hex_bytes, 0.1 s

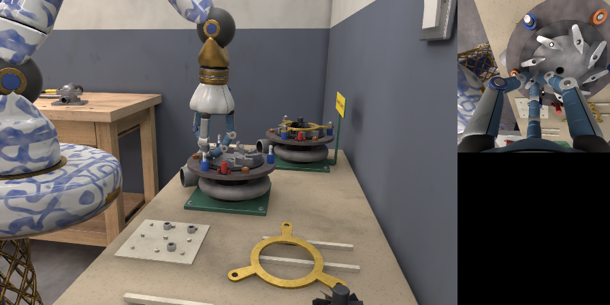R -40 211 723, -6 100 7, 69 10 -72, 8, tips 0 -14 147, 10 7 145, -8 6 145. Base. Camera 317, 0 28 96, 100 -1 0

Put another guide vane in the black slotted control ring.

7FE806804800800800FFF800800800800800800800800800800800800
